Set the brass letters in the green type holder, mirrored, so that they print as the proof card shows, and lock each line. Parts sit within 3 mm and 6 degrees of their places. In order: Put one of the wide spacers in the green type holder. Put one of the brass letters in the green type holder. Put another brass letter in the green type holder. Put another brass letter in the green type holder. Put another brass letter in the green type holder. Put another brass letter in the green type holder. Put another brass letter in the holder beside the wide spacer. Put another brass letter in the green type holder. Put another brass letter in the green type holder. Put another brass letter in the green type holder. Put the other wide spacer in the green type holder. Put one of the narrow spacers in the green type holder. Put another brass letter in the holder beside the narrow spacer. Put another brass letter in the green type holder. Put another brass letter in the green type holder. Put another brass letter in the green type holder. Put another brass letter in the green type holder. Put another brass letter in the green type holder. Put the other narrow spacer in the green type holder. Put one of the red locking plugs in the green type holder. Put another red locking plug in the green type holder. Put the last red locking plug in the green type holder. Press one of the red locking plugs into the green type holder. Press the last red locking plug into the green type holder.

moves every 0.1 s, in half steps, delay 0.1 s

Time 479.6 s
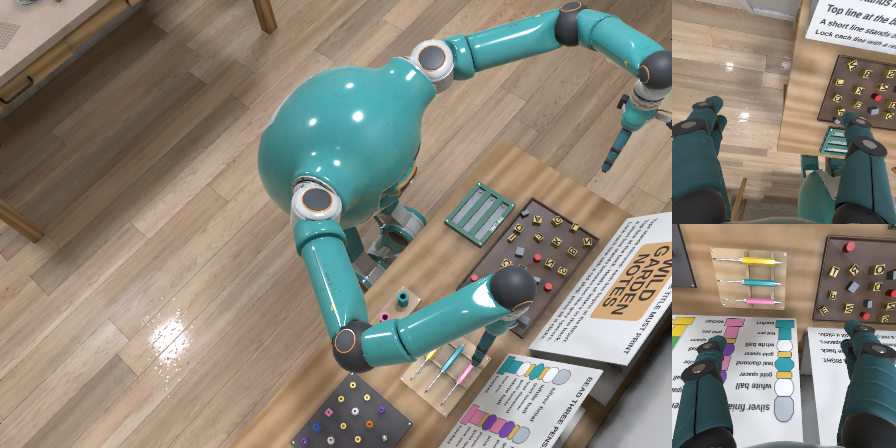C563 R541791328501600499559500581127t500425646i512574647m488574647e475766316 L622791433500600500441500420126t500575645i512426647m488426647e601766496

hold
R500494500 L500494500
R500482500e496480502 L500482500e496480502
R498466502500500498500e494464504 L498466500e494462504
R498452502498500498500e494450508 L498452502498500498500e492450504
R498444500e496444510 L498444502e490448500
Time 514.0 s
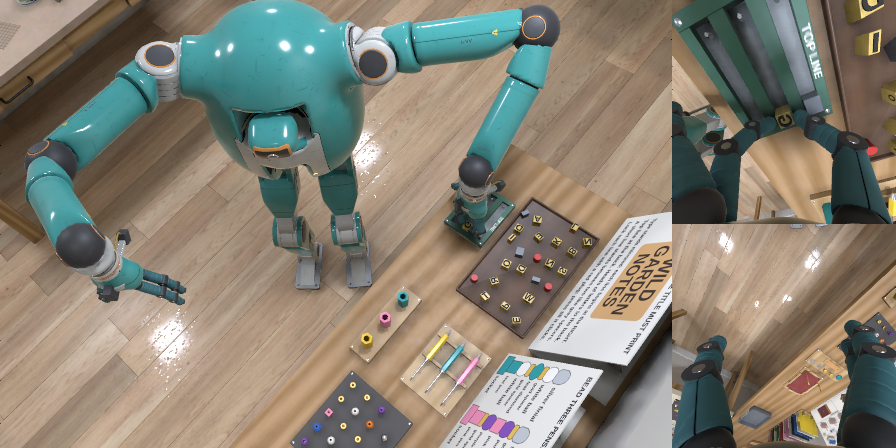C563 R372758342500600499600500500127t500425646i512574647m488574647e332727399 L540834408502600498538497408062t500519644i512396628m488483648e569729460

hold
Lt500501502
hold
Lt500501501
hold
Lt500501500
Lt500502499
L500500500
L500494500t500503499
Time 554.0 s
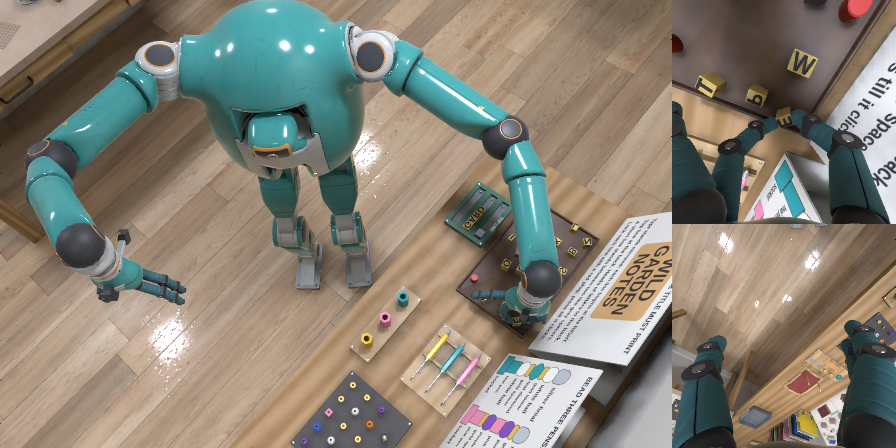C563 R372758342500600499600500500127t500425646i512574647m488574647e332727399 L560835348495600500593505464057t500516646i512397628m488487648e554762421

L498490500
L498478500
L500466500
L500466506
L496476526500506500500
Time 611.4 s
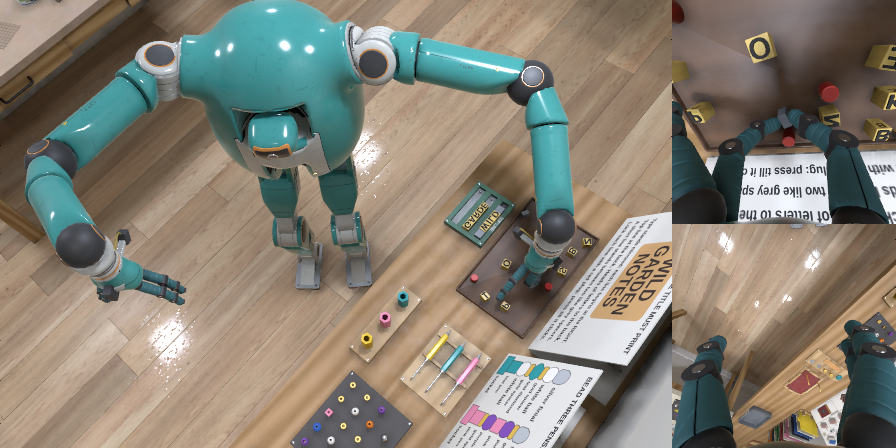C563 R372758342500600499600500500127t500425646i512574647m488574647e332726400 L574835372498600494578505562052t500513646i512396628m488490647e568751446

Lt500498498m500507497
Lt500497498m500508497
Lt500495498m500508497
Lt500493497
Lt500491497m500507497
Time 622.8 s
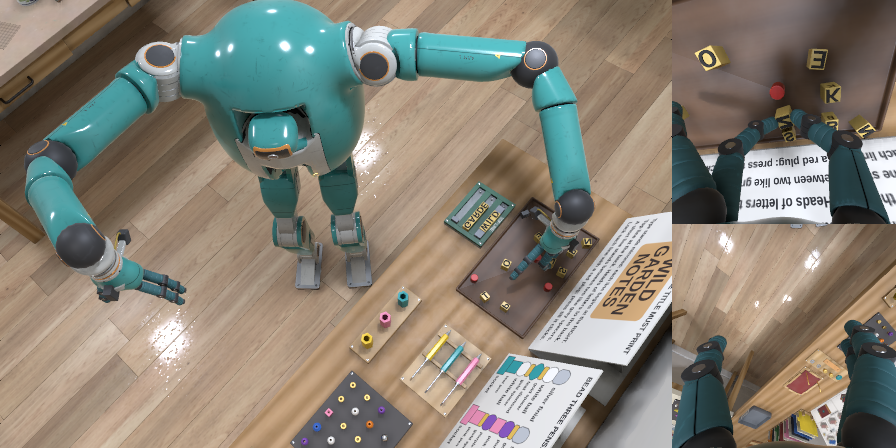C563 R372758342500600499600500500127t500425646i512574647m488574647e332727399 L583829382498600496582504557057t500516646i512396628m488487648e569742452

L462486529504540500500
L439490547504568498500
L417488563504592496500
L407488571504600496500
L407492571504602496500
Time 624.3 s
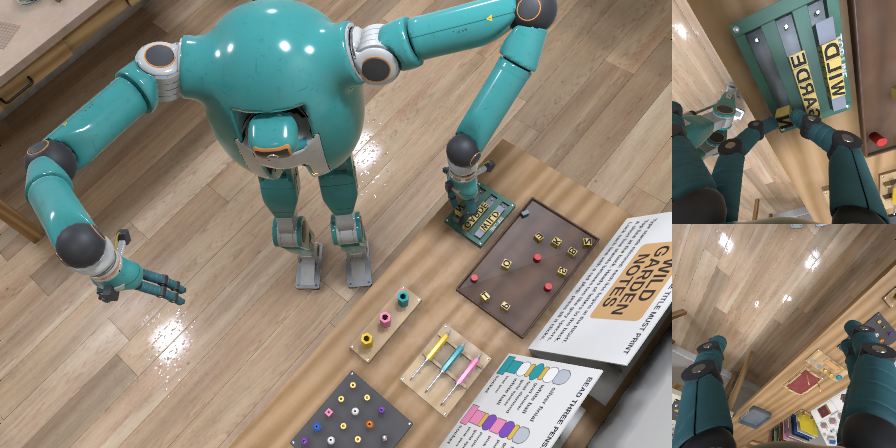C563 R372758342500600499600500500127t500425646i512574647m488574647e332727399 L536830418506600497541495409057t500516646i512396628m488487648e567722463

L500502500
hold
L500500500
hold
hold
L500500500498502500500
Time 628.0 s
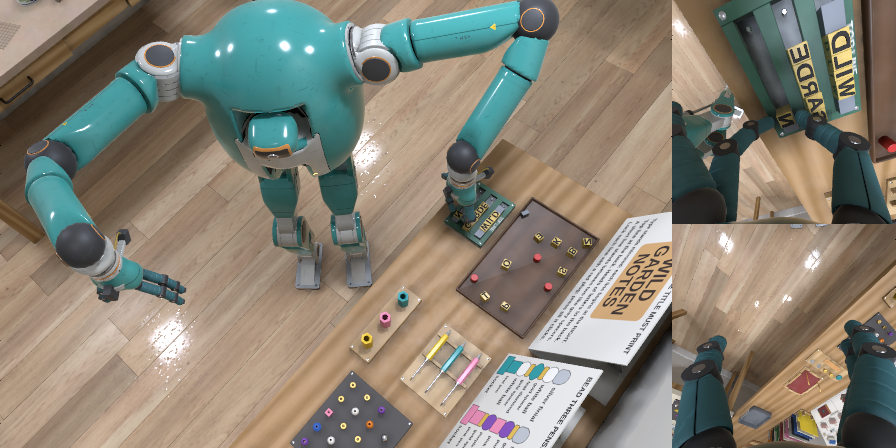C563 R372758342500600499600500500127t500425646i512574647m488574647e332727399 L535834417504600496540495408065t500521644i512396628m488482648e568726462

L500488500t500502502
L502482498t500498502
L504478496t500498502
L510480484502498502500t500498500m500500499
L522488470502496502500m500499499
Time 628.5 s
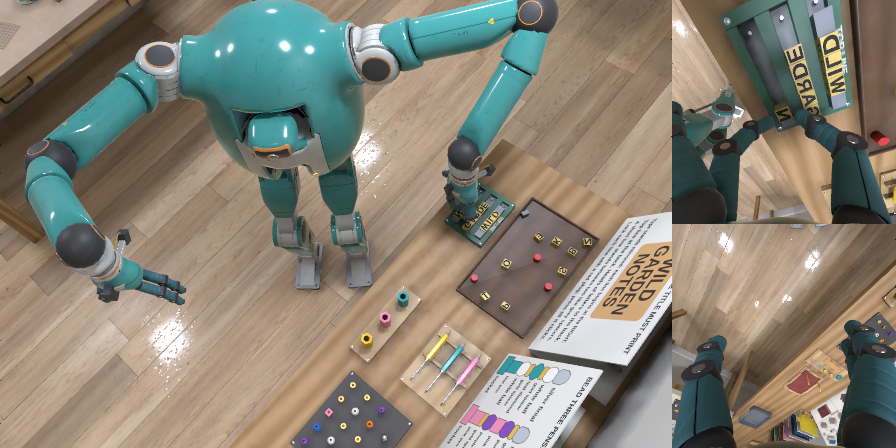C563 R372758342500600499600500500127t500425646i512574647m488574647e332727399 L536829415503600496540495409065t500521646i512396628m488482648e567722463

L539492447504490504500
L555490425504486504500
L563494413504486504500
L563502413504484504500
L561508417504484504500
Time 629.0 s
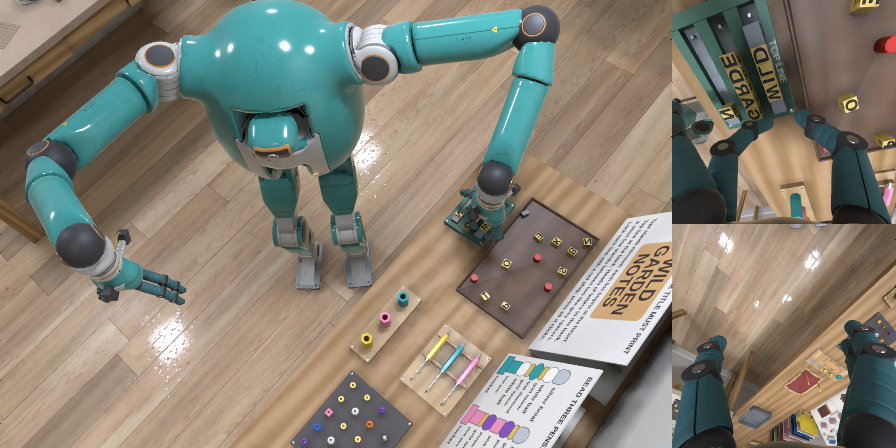C563 R372758342500600499600500500127t500425646i512574647m488574647e332727399 L549827398500600500550500413065t500520646i512396628m488481647e569729460

L555512425504486504500e501562458
L541512443502490504500
L527508462500494502500
L516506480500496498500
L506506494500498498500
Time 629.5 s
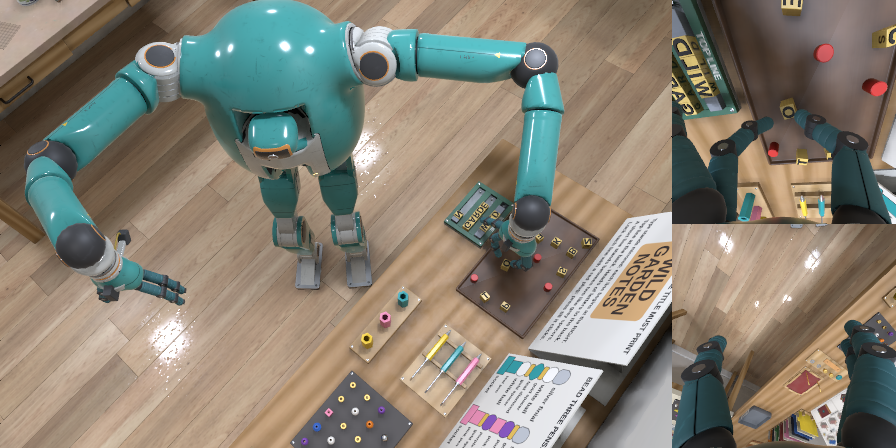C563 R372758342500600499600500500127t500425646i512574647m488574647e332727399 L560830382495600503558505419065t500520646i512396628m488481647e569745450

hold
hold
hold
L502510500
L504520500
L502522500
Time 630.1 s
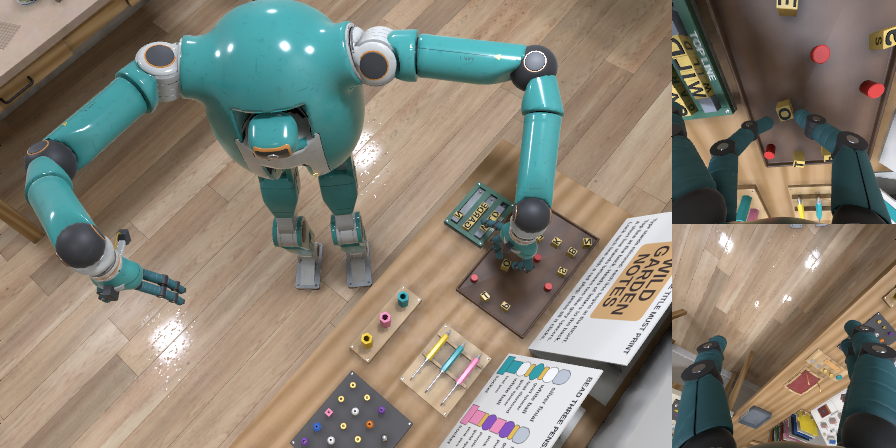C563 R372758342500600499600500500127t500425646i512574647m488574647e332727399 L561832382496600503559505419065t500520646i512396628m488481647e569746449

L500518502
L500510502
hold
hold
Lt500495500m500504501
hold
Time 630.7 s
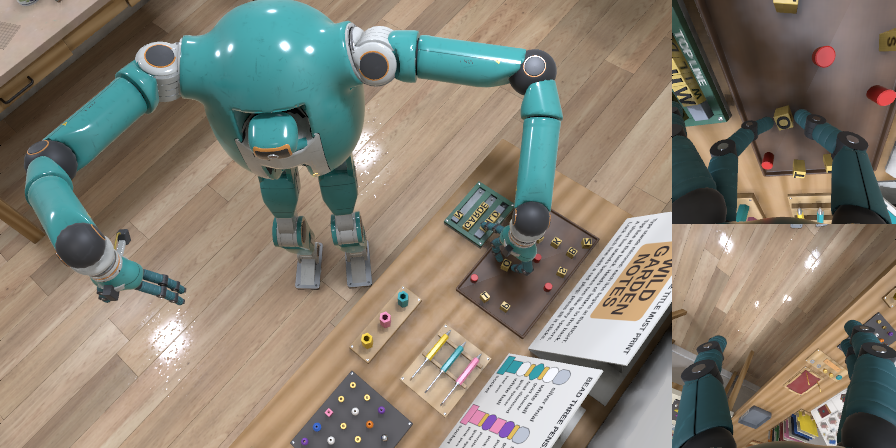C563 R372758342500600499600500500127t500425646i512574647m488574647e332727399 L561835382496600503559505419065t500520646i512396628m488481647e569748449

Lm500504500
Lm500506499
Lm500506499
Lm500506498
Lt500499499m500507498
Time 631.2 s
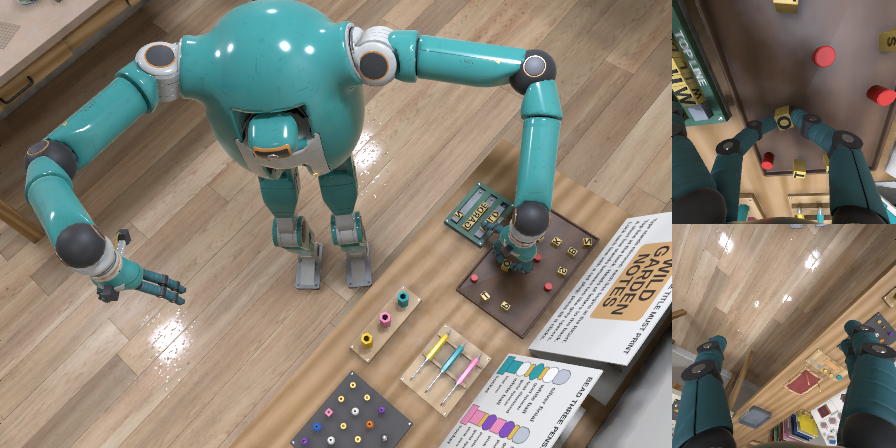C563 R372758342500600499600500500127t500425646i512574647m488574647e332727399 L561835382496600503559505419058t500516646i512396628m488486648e569748449

Lt500498498m500507497
Lt500496497m500507497
Lt500494497m500507497
Lt500493498m500507498
hold
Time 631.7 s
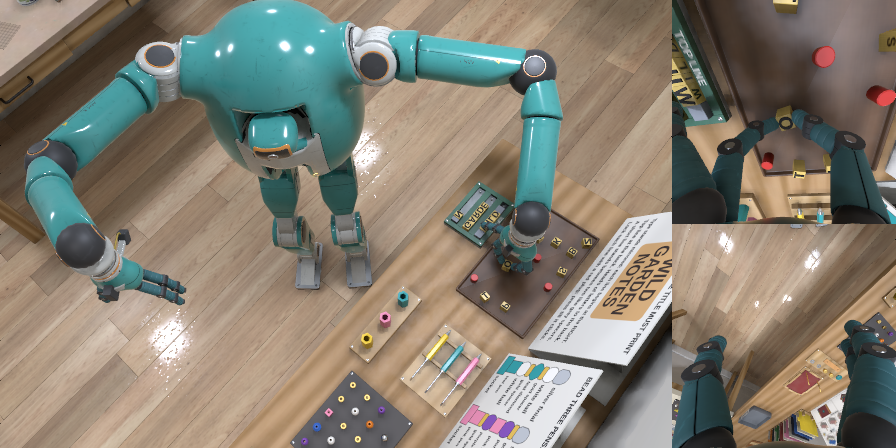C563 R372758342500600499600500500127t500425646i512574647m488574647e332727399 L561835382496600503559505419057t500517645i512396628m488488647e569748449

L500498500
L500488500
L500476500
L498468502
L496466506
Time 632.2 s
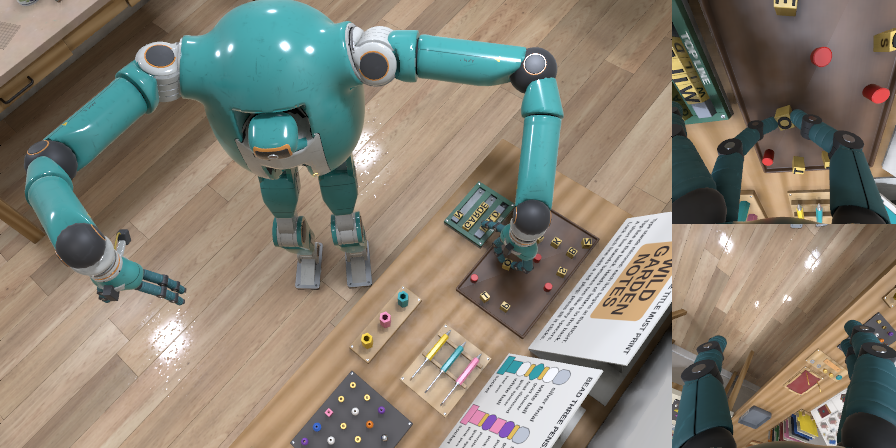C563 R372758342500600499600500500127t500425646i512574647m488574647e332727399 L561831382496600503558505419057t500515645i512396628m488487648e569745450

L488474520498502498500
L477484540498506496500
L463488569496510496500
L451486589494514494500
L448490601494516492500
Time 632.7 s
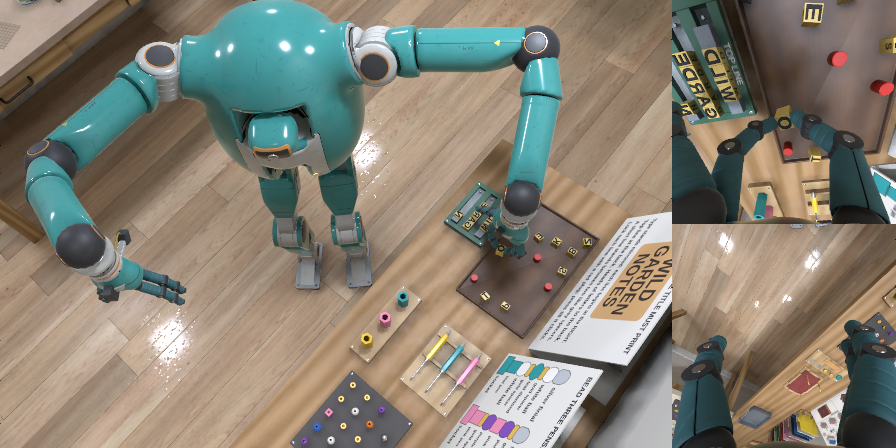C563 R372758342500600499600500500127t500425646i512574647m488574647e332727399 L555826394500600500554500416057t500515645i512396628m488487648e569730460

L446498601494516494500
L447504593494514496500
L455508581496512496500
L467508561498508496500
L479508538498506498500
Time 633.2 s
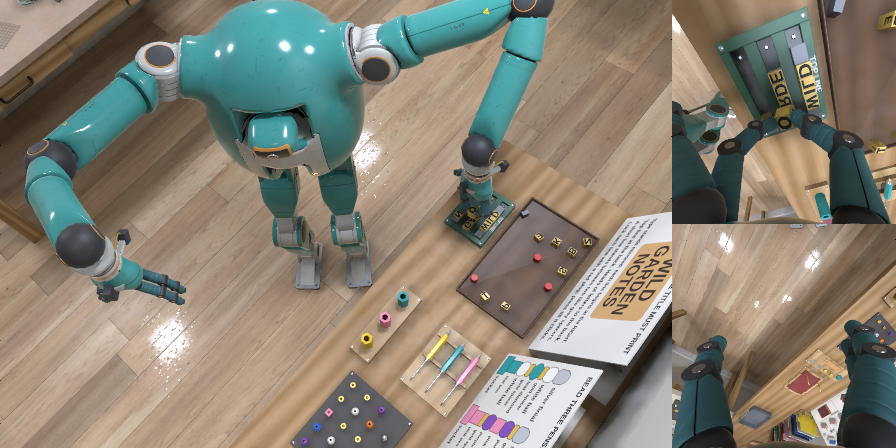C563 R372758342500600499600500500127t500425646i512574647m488574647e332727399 L542826418506600494542492410057t500515645i512396628m488487648e563713466

L488516516
L494526502
L500520498
L500510500
hold
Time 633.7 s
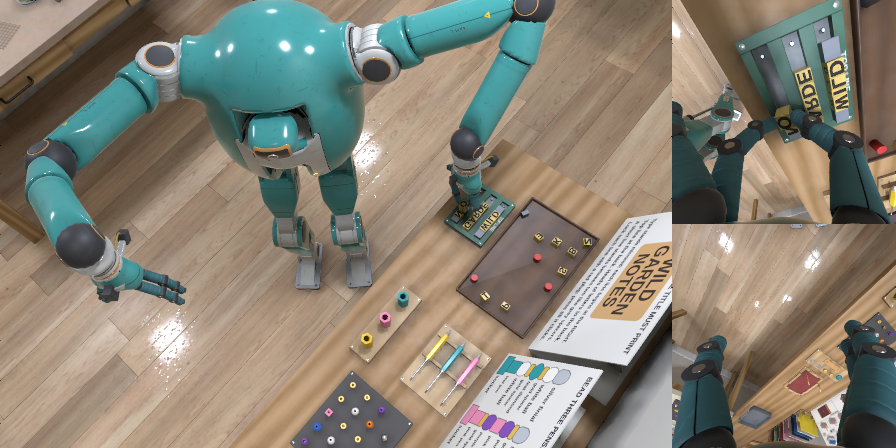C563 R372758342500600499600500500127t500425646i512574647m488574647e332727399 L539831421506600493540491409057t500515645i512396628m488487648e565716465

hold
hold
hold
hold
L500500498500502502500
L502502496500504502500
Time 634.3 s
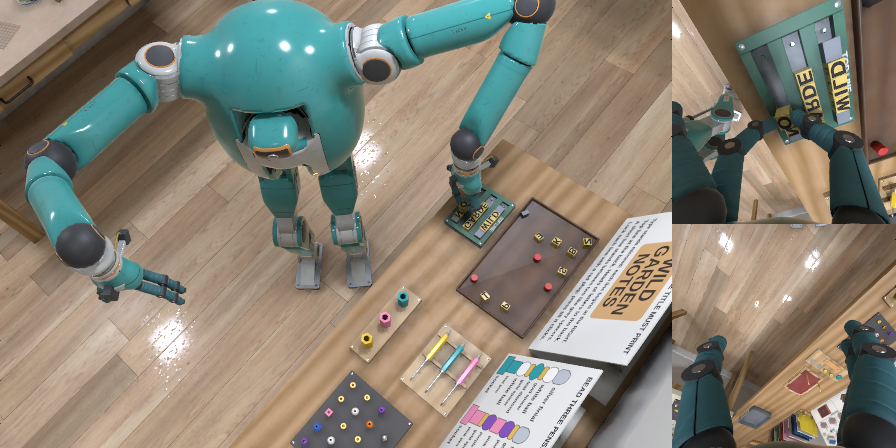C563 R372758342500600499600500500127t500425646i512574647m488574647e332727399 L539831421506600493540492409057t500515645i512396628m488487648e565717465

L502506496500504502500
L500508498
L498506500
L498504502
L496502502
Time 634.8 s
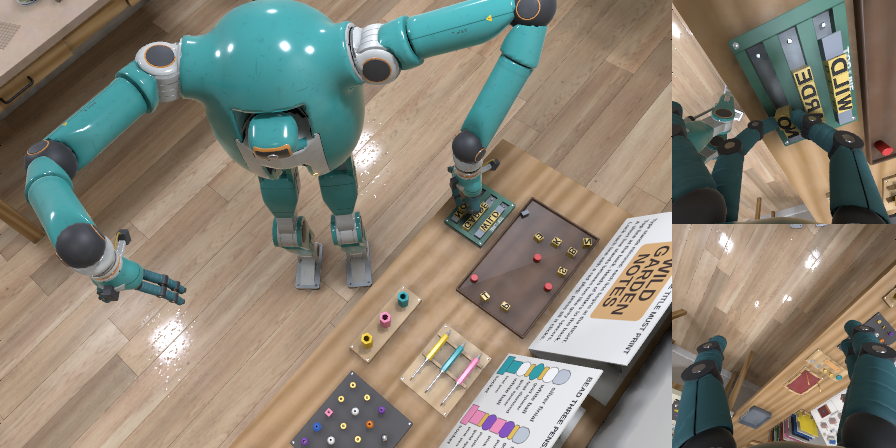C563 R372758342500600499600500500127t500425646i512574647m488574647e332727399 L539833421505600493538492408057t500515645i512396628m488487648e565718465

L496502498
L500504496504500502500
L502506494508500508500
L500504494506500508500
hold
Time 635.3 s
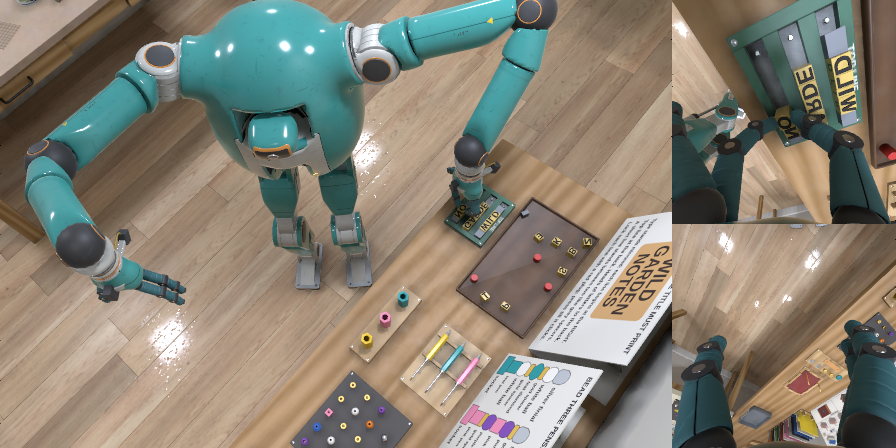C563 R372758342500600499600500500127t500425646i512574647m488574647e332727399 L539834420501600497538497408057t500515645i512396628m488487648e566721464

hold
Lt500504500m500496500
Lt500506500
hold
Lt500504500m500496500
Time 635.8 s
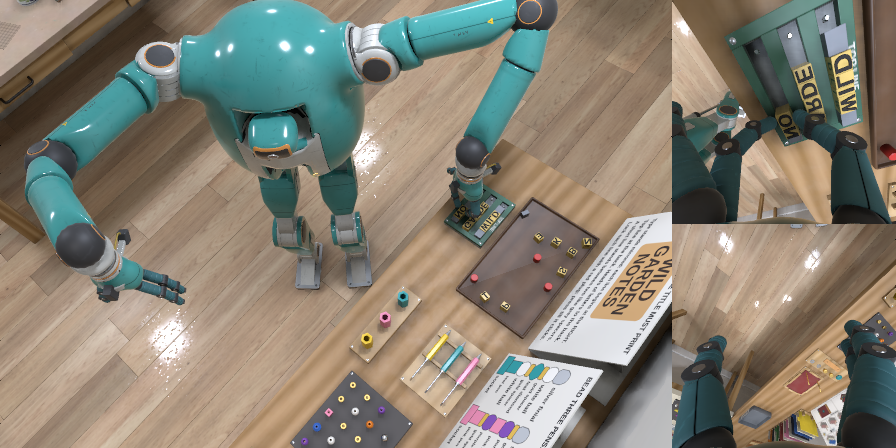C563 R372758342500600499600500500127t500425646i512574647m488574647e332727399 L539834420501600497539497408062t500519645i512396628m488484648e566721464

Lm500498500
Lt500501501
Lt500500501
Lt500498501
Lt500498501
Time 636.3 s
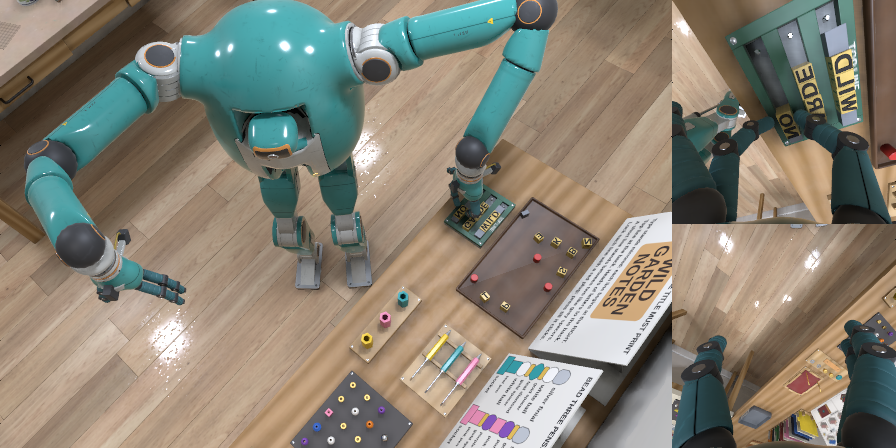C563 R372758342500600499600500500127t500425646i512574647m488574647e332727399 L539834420501600497539497408063t500519645i512396628m488482648e566721464

Lt500497501
Lt500498500
hold
Lt500501498
L500494500t500504499
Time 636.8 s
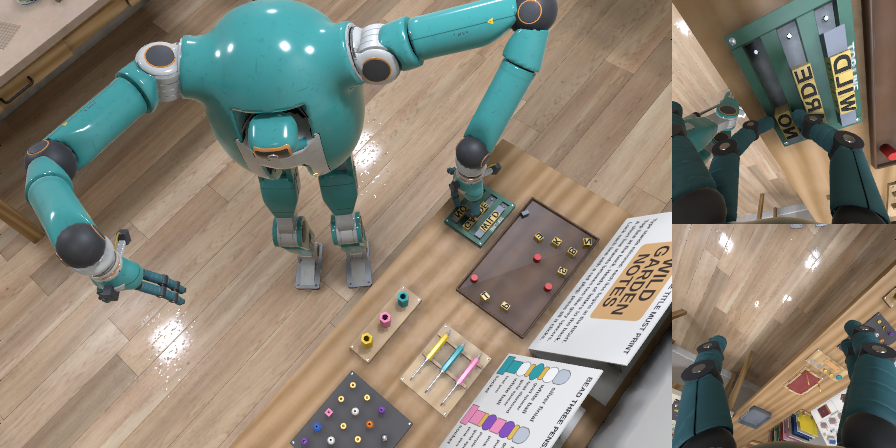C563 R372758342500600499600500500127t500425646i512574647m488574647e332727399 L539834420501600497539497408061t500517645i512396628m488482648e566721464

L500486500t500504499
L500480498t500502500
L500480494500504500500
L502486484500520502500t500500501m500499499
L502492474502540502500
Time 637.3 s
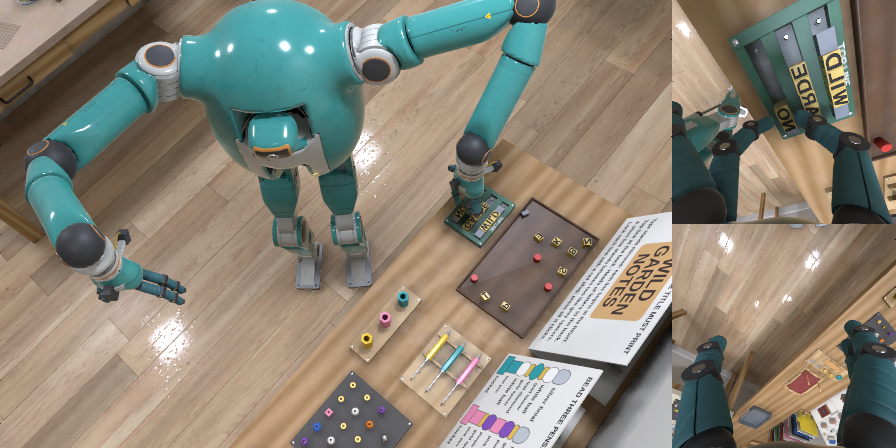C563 R372758342500600499600500500127t500425646i512574647m488574647e332727399 L539829418500600497532497405065t500521645i512396628m488482647e565717465

L503496458502568500500
L505496444502592500500
L505494438502602500500
L503494438502604500500
L503496438502604500500
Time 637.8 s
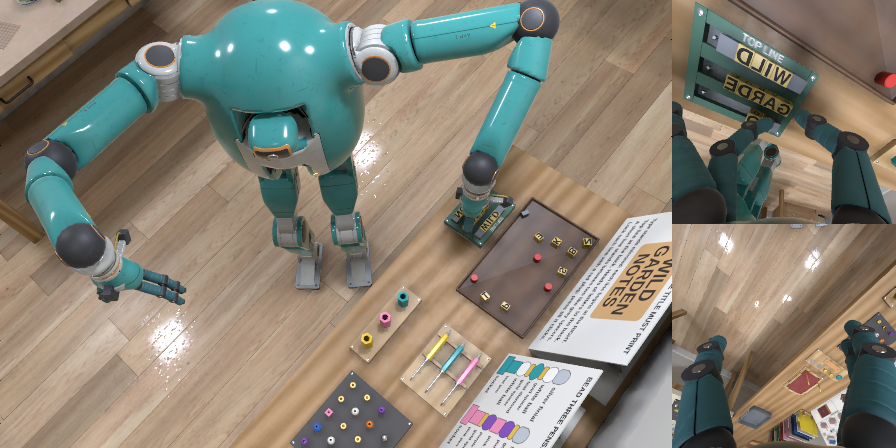C563 R372758342500600499600500500127t500425646i512574647m488574647e332727399 L540828405499600500462499408065t500521646i512396628m488481647e568726462

L505498438502604498500
L505500438500604498500e499550462
L503500438500604498500
L503500438500604498500
L503506440502604498500
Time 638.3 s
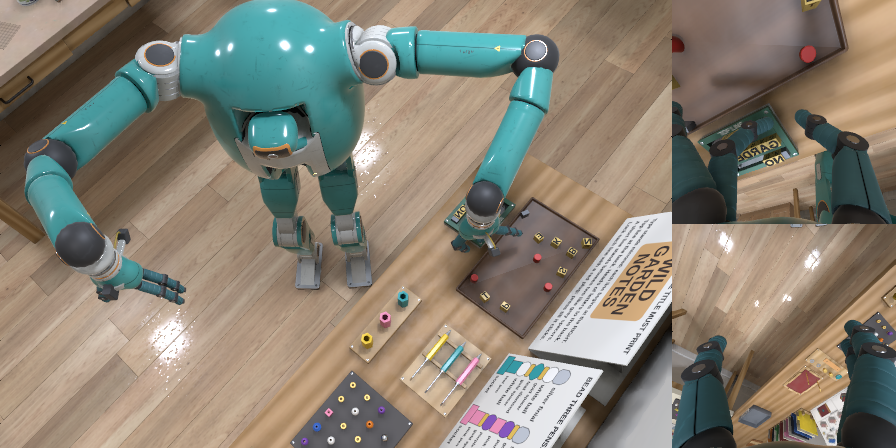C563 R372758342500600499600500500127t500425646i512574647m488574647e332726400 L541827387501600502400501490065t500521646i512396628m488481647e569744450

L505504438500602498500
L503504438498602498500
L503506440498604498500
L505508442498602496500
L505508444498596498500
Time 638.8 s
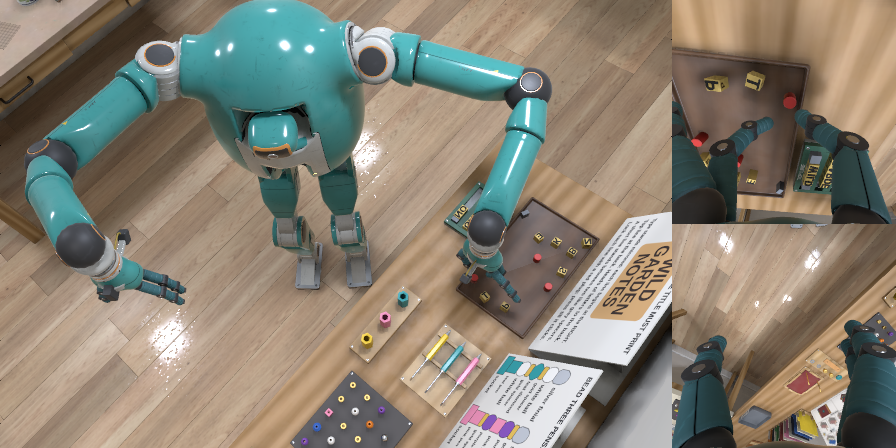C563 R372758342500600499600500500127t500425646i512574647m488574647e332726400 L542829372503600499429503570065t500521646i512396628m488481647e566752441

L503506450498584498500
L503504464498562498500
L502502478498540500500
L500504490498520500500
L500504496
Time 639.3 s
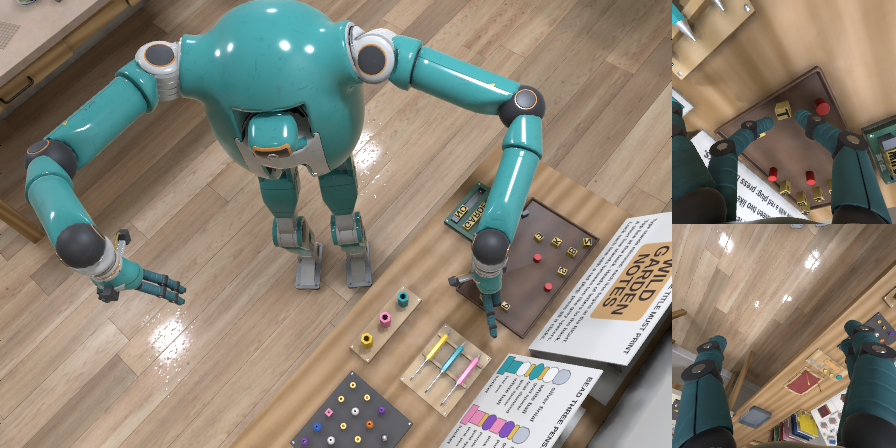C563 R372758342500600499600500500127t500425646i512574647m488574647e332726400 L543830361503600496481505598065t500521646i512396628m488481647e563756434

hold
hold
hold
L502510500500498500500
L502520500
L502522500
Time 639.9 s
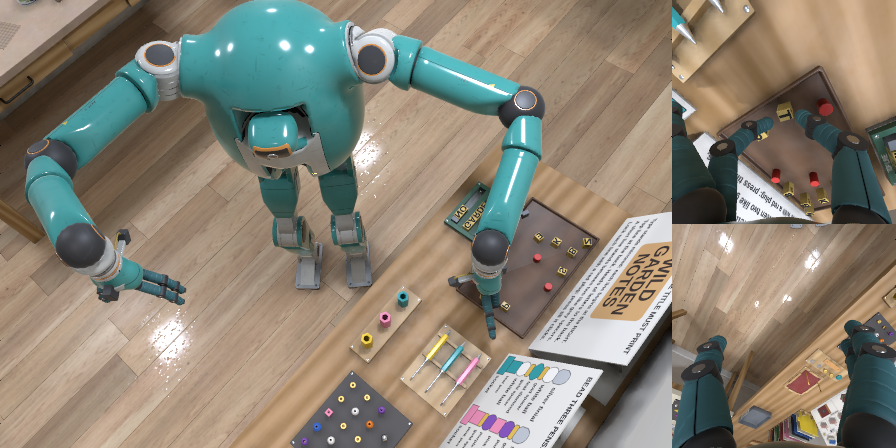C563 R372758342500600499600500500127t500425646i512574647m488574647e332726400 L543832361503600495481505598065t500521646i512396628m488481647e562758434

L500516500
L500510500
hold
L500500500
hold
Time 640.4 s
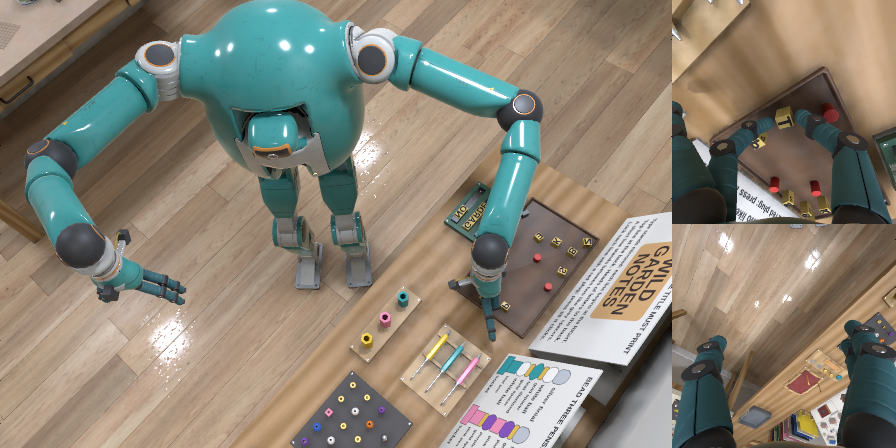C563 R372758342500600499600500500127t500425646i512574647m488574647e332726400 L543835361503600495481505598065t500521646i512396628m488481647e562759433

Lt500495500m500503501
hold
Lm500504501
Lm500505500
Lm500506499
Lm500507498
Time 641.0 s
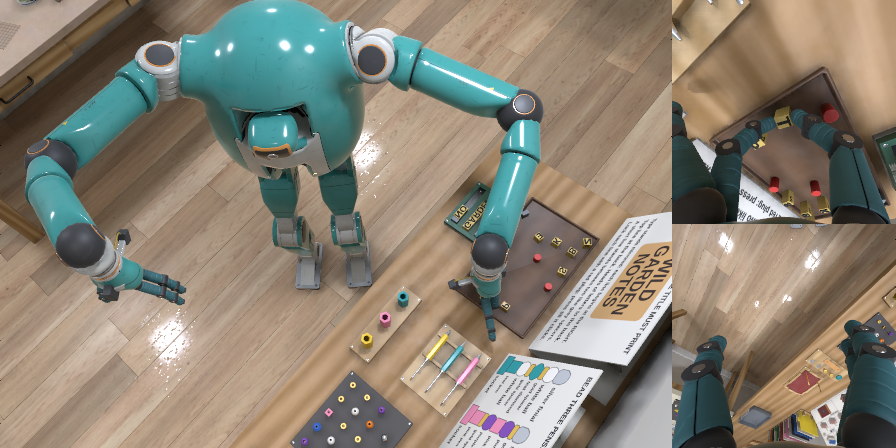C563 R372758342500600499600500500127t500425646i512574647m488574647e332726400 L543835361503600495481505598058t500516646i512396628m488485648e562759433

Lt500498500m500507498
Lt500497499m500508497
Lt500496498m500508497
Lt500494498
Lt500493497m500508497
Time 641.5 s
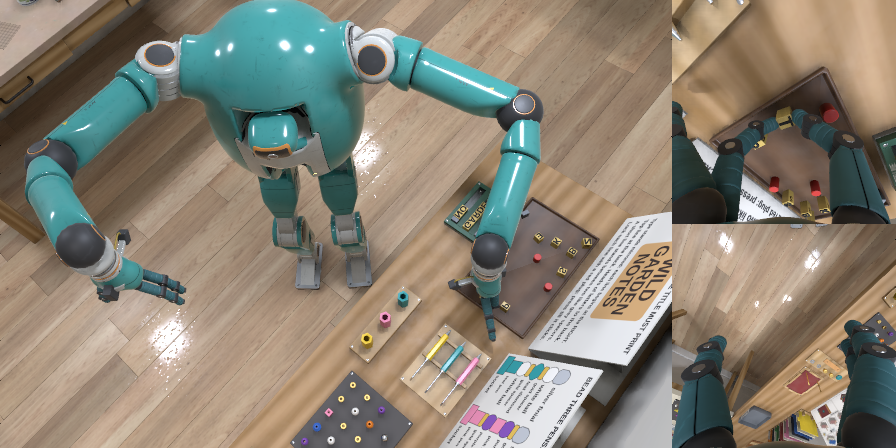C563 R372758342500600499600500500127t500425646i512574647m488574647e332726400 L543835361503600495481505598058t500517646i512396628m488488647e562759433

Lt500492497
hold
L500498500
L500488500
L500476500
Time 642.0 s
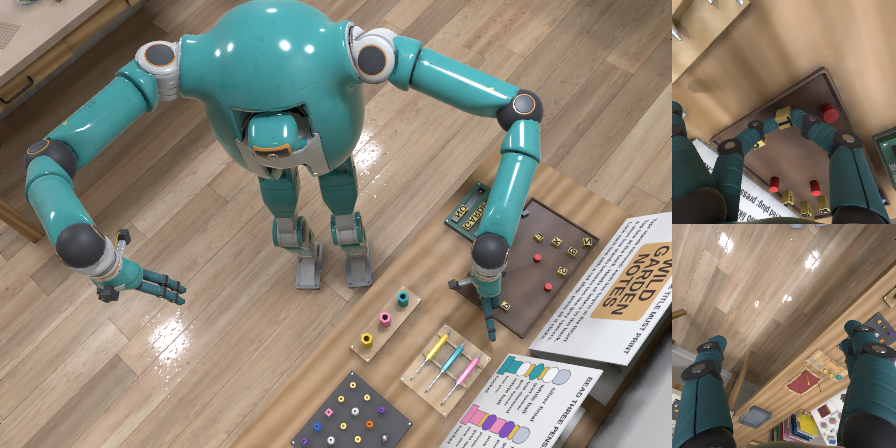C563 R372758342500600499600500500127t500425646i512574647m488574647e332726400 L543834361503600495481505598057t500516645i512396628m488487647e562758433

L500468502
L498466506502496500500
L500476514502480500500
L500490526502458502500
L501494546502432504500
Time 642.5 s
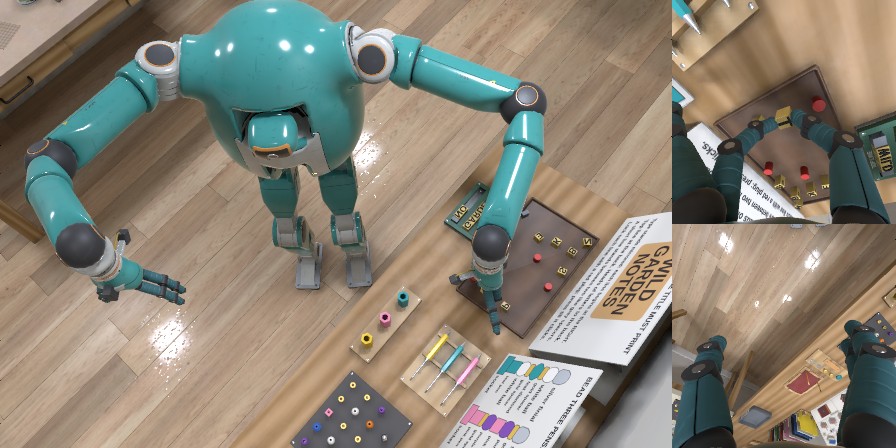C563 R372758342500600499600500500127t500425646i512574647m488574647e332726400 L543827364503600497465504594056t500515645i512396628m488487647e564754436

L501492560502408504500
L499490566502398504500
L499492568502398504500
L501494566500398504500
L501496566500396504500
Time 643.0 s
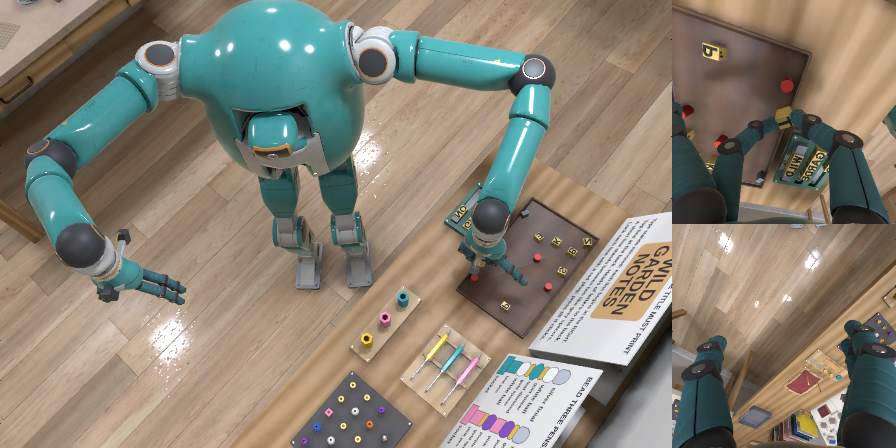C563 R372758342500600499600500500127t500425646i512574647m488574647e332726400 L543825382501600500404501529056t500515645i512396628m488487647e569745449

L501496568500396504500
L499496568498396504500
L499498568496396504500
L501500568496396504500
L501500568496396502500
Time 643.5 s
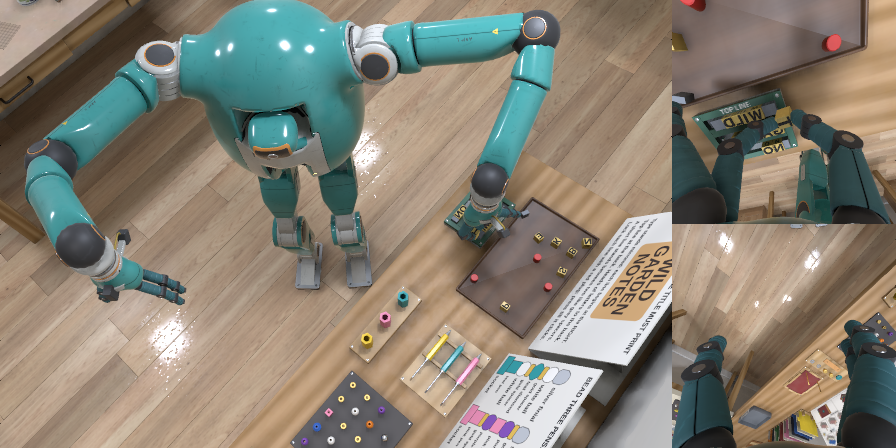C563 R372758342500600499600500500127t500425646i512574647m488574647e332726400 L543825401499600496423497437056t500515645i512396628m488487647e568727461

L499502566496398502500
L499504566496398502500
L499504566498398500500
L499504562498406500500
L499506554498418500500
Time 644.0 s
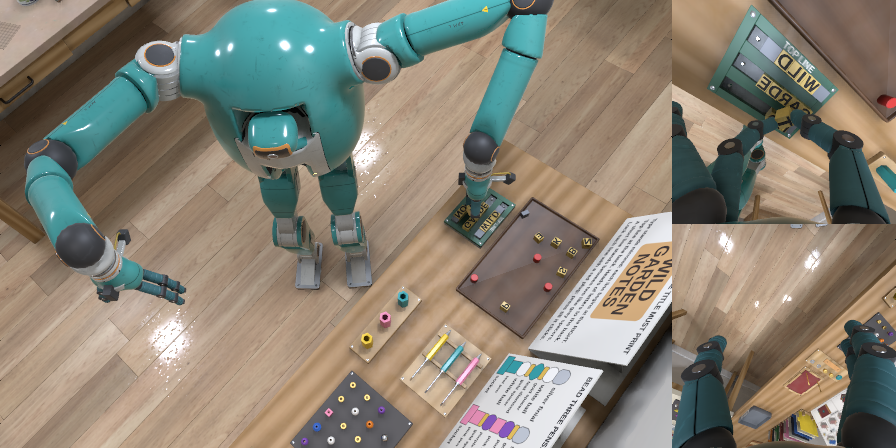C563 R372758342500600499600500500127t500425646i512574647m488574647e332726400 L543826417503600493498493400056t500515645i512396628m488487647e564714466

L499504538498438498500e494488510
L498504524500460498500
L498514510500480500500
L498526502
L498520498
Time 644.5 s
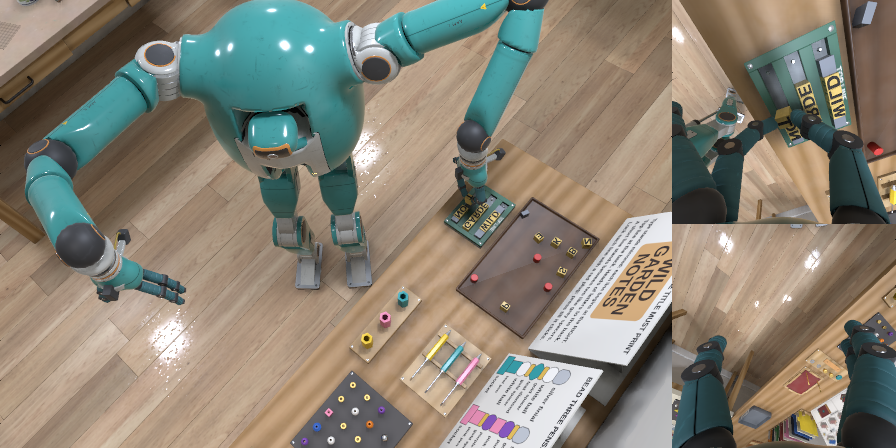C563 R372758342500600499600500500127t500425646i512574647m488574647e332726400 L543830424506600493538492408056t500515645i512396628m488487647e563712467

L500508498
L500502500
hold
hold
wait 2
L500502498
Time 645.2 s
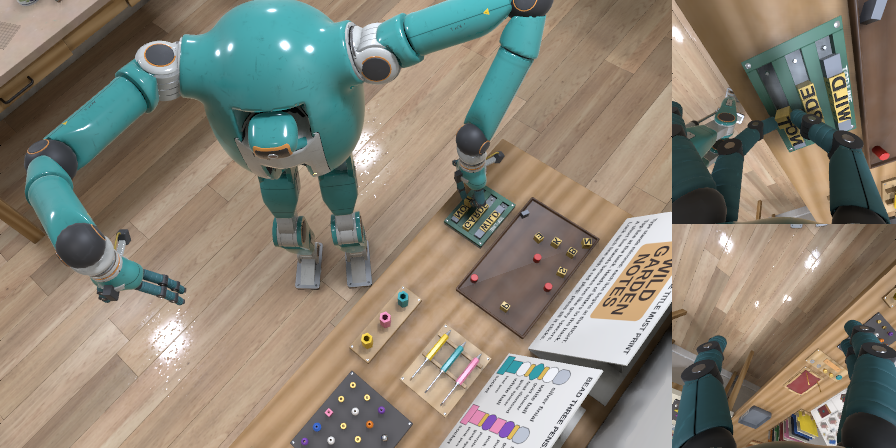C563 R372758342500600499600500500127t500425646i512574647m488574647e332726400 L543831424506600494538492408056t500515645i512396628m488487647e564714467

L498506496
L498508496
L498508498
L498506500
L498502502
